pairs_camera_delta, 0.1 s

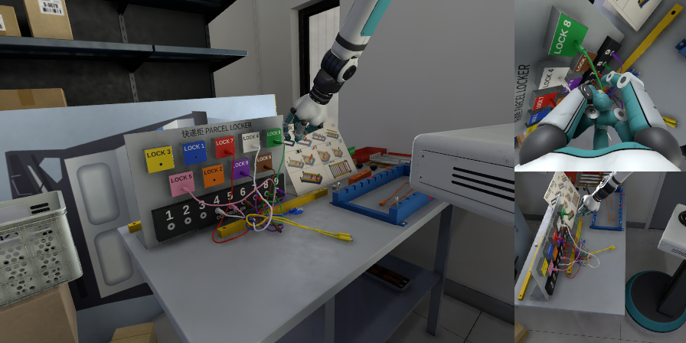R 115 -104 832, -35 65 67, 22 76 -62, 25, tips 0 16 123, 15 -5 147, -15 -21 75, 12 -15 98, -15 -6 147. Base. Camera 386, -7 -96 -27

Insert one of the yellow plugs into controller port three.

position x=+6 y=+16 z=-13 rotation rx=-1.6 ry=+7.4 rz=+1.9 grip=+7 thumb thumb_x=+0 thumb_y=+11 thumb_z=-18 index index_x=+0 index_y=+0 index_z=+0 middle middle_x=+2 middle_y=+3 middle_z=+15 ring ring_x=+0 ring_y=-2 ring_z=-4 little little_x=+0 little_y=+0 little_z=+0 | base forward=+0 left=+0 turn_left=+0.0
